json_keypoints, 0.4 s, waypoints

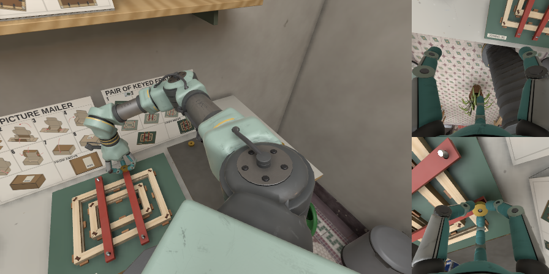R 539 -358 72, 0 0 -100, -13 -99 0, 23, tips 0 -20 146, 17 10 146, -17 10 146. L 444 85 345, 0 0 -100, 0 -100 0, 142, tips 0 82 147, 71 -41 147, -71 -41 147. Base. Head -65 44. Camera 62 -76 686, 29 -65 -70, -91 -42 0
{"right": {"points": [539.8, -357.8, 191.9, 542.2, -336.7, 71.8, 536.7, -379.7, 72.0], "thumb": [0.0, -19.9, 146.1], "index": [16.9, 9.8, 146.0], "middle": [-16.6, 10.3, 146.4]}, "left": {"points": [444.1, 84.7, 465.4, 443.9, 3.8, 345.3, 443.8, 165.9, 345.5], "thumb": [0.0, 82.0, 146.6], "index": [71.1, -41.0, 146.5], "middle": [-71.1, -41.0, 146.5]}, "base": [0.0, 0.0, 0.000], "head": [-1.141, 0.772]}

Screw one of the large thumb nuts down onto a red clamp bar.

{"right": {"points": [539.6, -357.5, 192.1, 552.4, -352.8, 72.0, 525.6, -362.7, 72.2], "thumb": [0.0, -10.4, 142.1], "index": [5.0, 3.4, 140.3], "middle": [-4.5, 0.8, 139.8]}, "left": {"points": [444.3, 85.0, 465.4, 444.1, 4.0, 345.3, 444.0, 166.1, 345.4]}, "base": [0.1, -0.1, 0.000]}
